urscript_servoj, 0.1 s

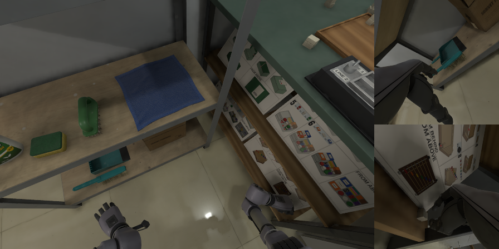R joints -10 8 43 -44 -85 112, 72 -495 156, -63 -25 -73, -6 -93 37, 10, tips 15 29 124, 22 63 125, 5 44 73, -11 40 66, -27 38 59. L joints -34 5 123 146 57 -149, 276 280 303, -1 34 -94, -92 -37 -12, 96, tips 15 12 123, 26 -105 124, 5 -106 125, -16 -106 122, -40 -102 103. Torso joints 32. Base. Head -17 64. Camera 220 -18 1125, 43 -13 -90, -29 -96 0
servoj([-0.1798, 0.1369, 0.7535, -0.7681, -1.4815, 1.9544]) # right
rq_move(229) # right
set_thumb([0.015, 0.029, 0.124]) # right
set_index([0.022, 0.063, 0.125]) # right
set_middle([0.005, 0.044, 0.073]) # right
set_ring([-0.011, 0.040, 0.066]) # right
set_little([-0.027, 0.038, 0.059]) # right
servoj([-0.6009, 0.0789, 2.1500, 2.5474, 0.9980, -2.6005]) # left
rq_move(0) # left
set_thumb([0.015, 0.012, 0.123]) # left
set_index([0.026, -0.105, 0.124]) # left
set_middle([0.005, -0.106, 0.125]) # left
set_ring([-0.016, -0.106, 0.122]) # left
set_little([-0.040, -0.102, 0.103]) # left
set_torso([0.032])
set_base([0.000, 0.000, 0.0000])
set_head([-0.2925, 1.1086])

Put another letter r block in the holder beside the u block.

servoj([-0.1681, 0.1450, 0.7114, -0.7663, -1.4519, 1.9709]) # right
rq_move(224) # right
set_thumb([0.015, 0.028, 0.124]) # right
set_index([0.022, 0.065, 0.125]) # right
set_middle([0.005, 0.044, 0.074]) # right
set_ring([-0.011, 0.040, 0.067]) # right
set_little([-0.027, 0.037, 0.060]) # right
